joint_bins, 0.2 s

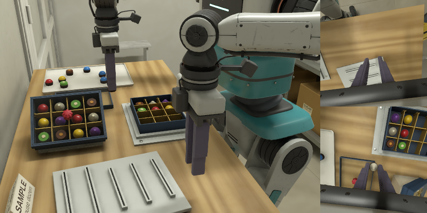R joints 106 32 -108 105 101 -78 79, 433 -124 82, 0 -1 -100, 15 99 -1, 26. L joints 113 72 -113 118 -85 86 -145, 385 339 87, 0 0 -100, 16 99 0, 28. Torso joints 365. Base. Camera 647 807 475, -33 -83 -45, -93 37 0

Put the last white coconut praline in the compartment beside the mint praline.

127 104 133 128 130 130 152 49 128 128 128 128 128 128 128 56 128 128 128 128
